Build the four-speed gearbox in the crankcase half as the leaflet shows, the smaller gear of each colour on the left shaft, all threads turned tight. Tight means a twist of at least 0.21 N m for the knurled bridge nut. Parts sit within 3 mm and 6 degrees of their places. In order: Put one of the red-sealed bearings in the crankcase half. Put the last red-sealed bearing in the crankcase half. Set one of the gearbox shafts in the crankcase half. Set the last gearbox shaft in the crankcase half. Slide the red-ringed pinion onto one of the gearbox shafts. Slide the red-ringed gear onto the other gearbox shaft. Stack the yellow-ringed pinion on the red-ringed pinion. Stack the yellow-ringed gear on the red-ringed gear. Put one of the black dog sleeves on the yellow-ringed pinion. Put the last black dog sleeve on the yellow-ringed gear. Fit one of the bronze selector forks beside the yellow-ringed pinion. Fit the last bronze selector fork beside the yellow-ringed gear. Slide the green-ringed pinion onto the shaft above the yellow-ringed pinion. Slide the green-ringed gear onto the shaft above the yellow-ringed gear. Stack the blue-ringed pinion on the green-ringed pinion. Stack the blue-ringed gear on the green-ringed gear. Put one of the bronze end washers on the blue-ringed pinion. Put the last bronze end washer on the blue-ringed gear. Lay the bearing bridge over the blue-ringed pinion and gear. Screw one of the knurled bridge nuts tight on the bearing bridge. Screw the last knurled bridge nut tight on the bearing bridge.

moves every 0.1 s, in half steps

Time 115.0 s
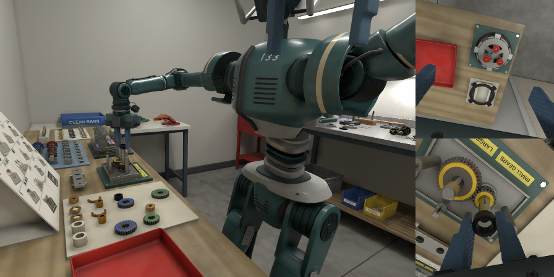C513 R417564481499600500599501486026e467498536 L531488330499600500551501414110e605448324

R500536500
R500548500
R500554500
R500552500
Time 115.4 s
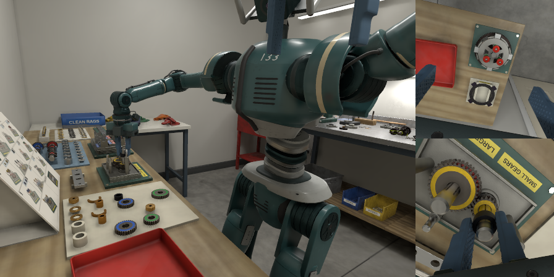C513 R417574481499600500599501486026e466499535 L531488330499600500551501414110e605448324

R500538500
R500522500
R500510500
hold
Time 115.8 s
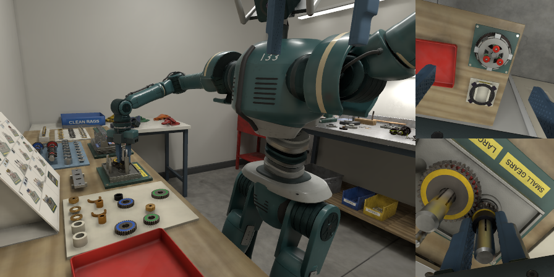C513 R417580481499600500599501486026e465501535 L531488330499600500551501414110e605448324

hold
R500500500500500500510
R500500500500500500507
hold
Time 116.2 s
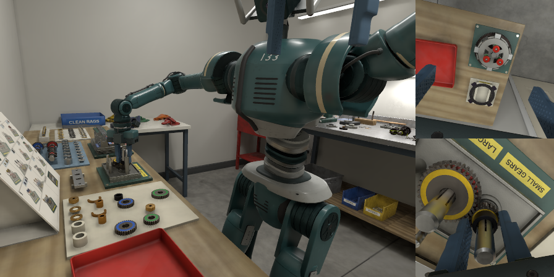C513 R417580481499600500599501486033e465501535 L531488330499600500551501414110e605448324

hold
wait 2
R500486500
R500470500
R500442498
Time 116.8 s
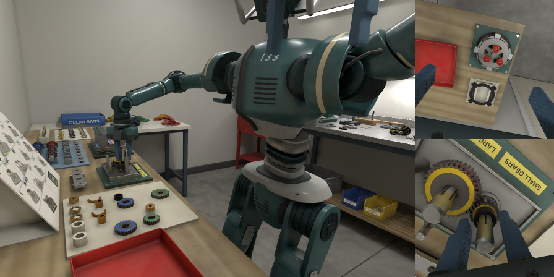C513 R417575481499600500599501486033e466500535 L531488330499600500551501414110e605448324

R502422496500498500500
R504420486500496500500
R508434472500496500505
R512462452500496498500
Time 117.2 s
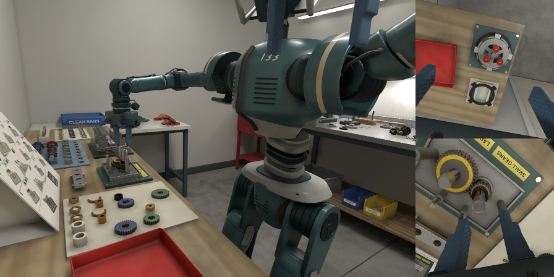C513 R418560477499600500599501488038e466498536 L531488330499600500551501414110e605448324

R515488432500494498500e466514472
R519514416500492500500e456518458
R521532410500492500500
R523546408500492500500
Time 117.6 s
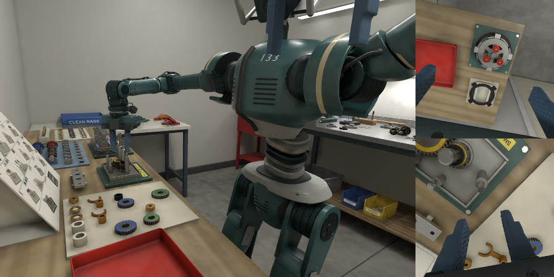C513 R422564459499600500600501493038e458502528 L531488330499600500551501414110e605448324

R523554410500492500500
R521560412500490500500
R521560416500490500500
R519558422500492500500
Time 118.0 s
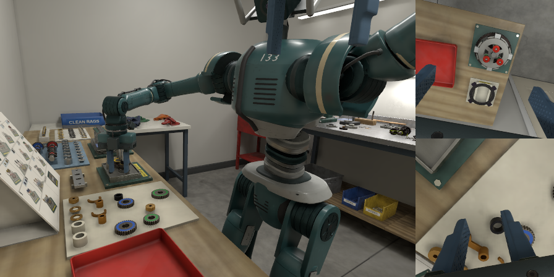C513 R427576440500600500600500500038e449511514 L531488330499600500551501414110e605448324

R517554430498494500500
R512542448
R508526468500498502500
R504512486
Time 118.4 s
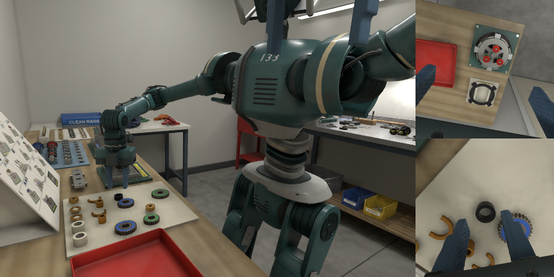C513 R430584430499600500600501503038e446517503 L531488330499600500551501414110e605448324

hold
hold
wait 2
R500510500
R500522500
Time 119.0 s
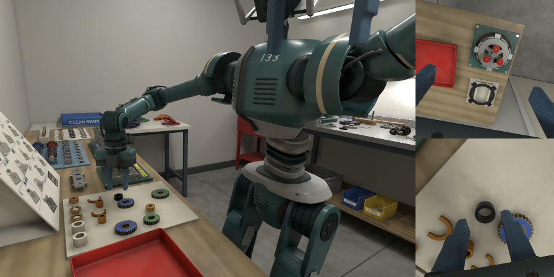C513 R430586430499600500600501503038e446518503 L531488330499600500551501414110e605448324

R500534500
R500536500
R500528500
R500516500498500500462
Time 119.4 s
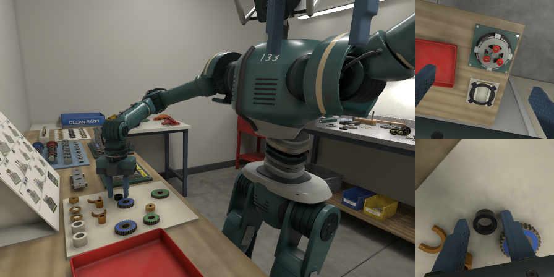C513 R430592430499600500600501503037e446520502 L531488330499600500551501414110e605448324

R500508500
hold
hold
hold
R494488502
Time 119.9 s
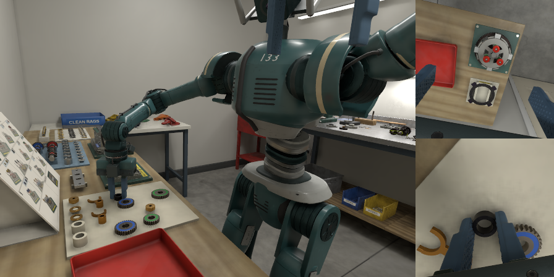C513 R429593430499600499600501503026e446521502 L531488330499600500551501414110e605448324

R484474510
R468458528e498466522
R456446550e504460538
R453440568
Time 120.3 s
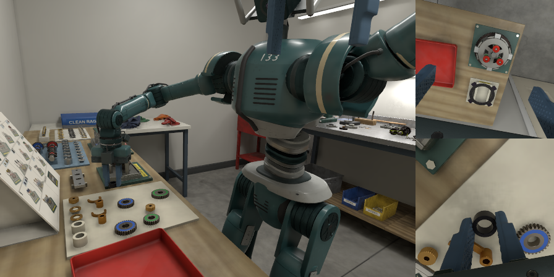C513 R422583438499600499600501503026e446515507 L531488330499600500551501414110e605448324

R459444582
R465446590
R471448592
R479450596
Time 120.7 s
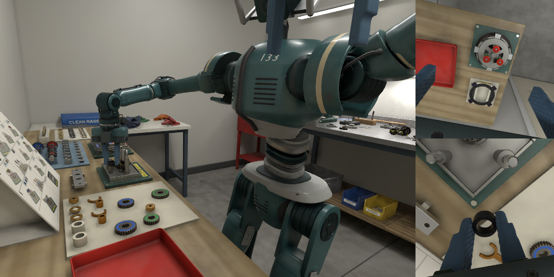C513 R415571457499600499600501503026e453507520 L531488330499600500551501414110e605448324

R483452598
R485456600
R487460600
R489468596
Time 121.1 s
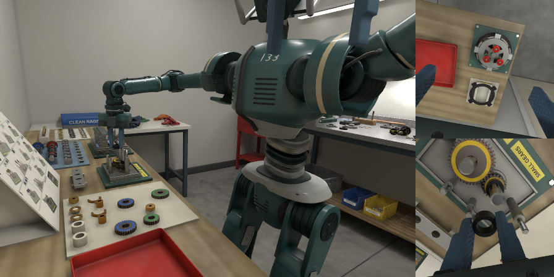C513 R412562479499600499600501503026e463500533 L531488330499600500551501414110e605448324

R489478584
R492494558
R494508532
R498510512
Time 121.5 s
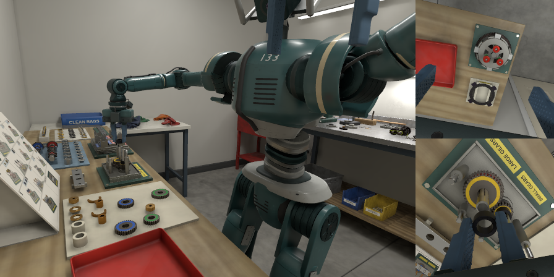C513 R411561490499600500600501503026e469496538 L531488330499600500551501414110e605448324

hold
R500500500
hold
R500500500
R500506508
R498514514
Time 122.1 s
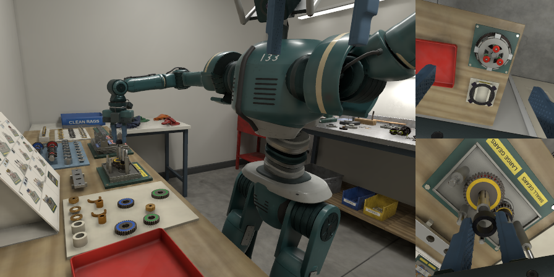C513 R411562491499600500600501503026e469496538 L531488330499600500551501414110e605448324

R498522512
R500526504
R500538500
R500548500
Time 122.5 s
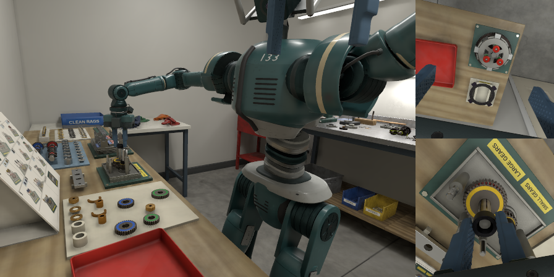C513 R410568492499600500600501503026e469497538 L531488330499600500551501414110e605448324

R500554500
R500552498
R500540500
R500522500
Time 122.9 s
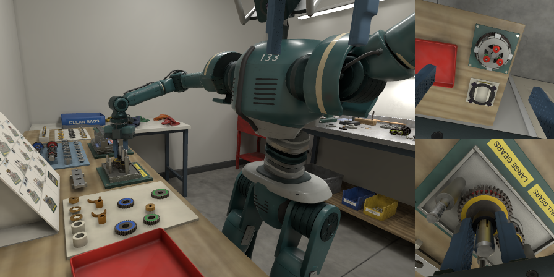C513 R410579492499600500600501503026e467499536 L531488330499600500551501414110e605448324

R502508500
hold
R500500500
hold
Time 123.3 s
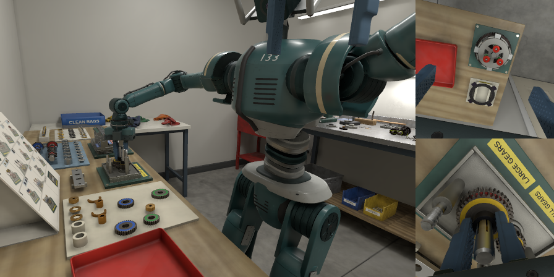C513 R411580492499600500600501503026e467499536 L531488330499600500551501414110e605448324

R500500500500500500510
R500500500500500500507
hold
hold
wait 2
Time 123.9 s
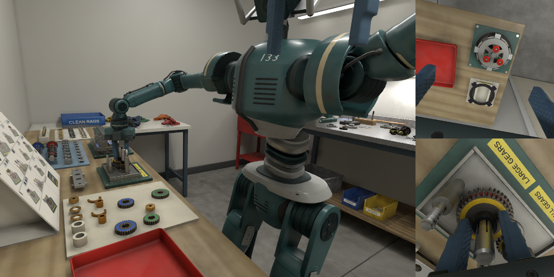C513 R411580492499600500600501503033e467499536 L531488330499600500551501414110e605448324

R500486500
R500470498
R500448496
R500432492
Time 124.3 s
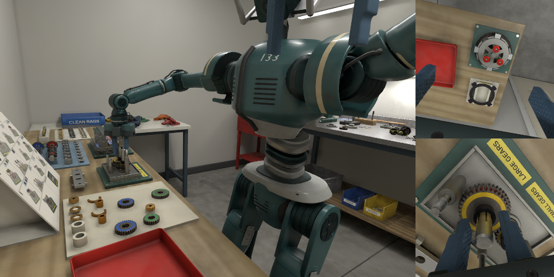C513 R411574492499600500600501503033e468498537 L531488330499600500551501414110e605448324

R500434474
R504448452500500498497
R507468424
R511484404e454516460
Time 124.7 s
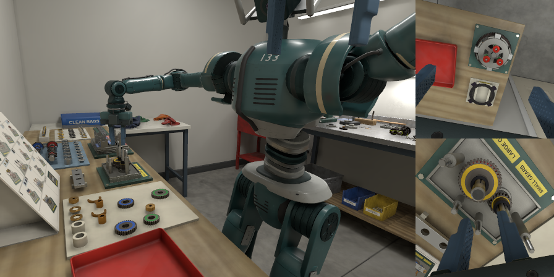C513 R411562482499600500600501503030e465499535 L531488330499600500551501414110e605448324

R515498396
R517506396
R521516398
R523520396
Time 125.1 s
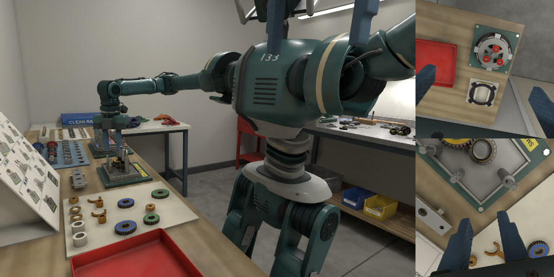C513 R415563459500600500600500503030e455504524 L531488330499600500551501414110e605448324

R523524398
R525526400
R525528400
R525530400e467524418
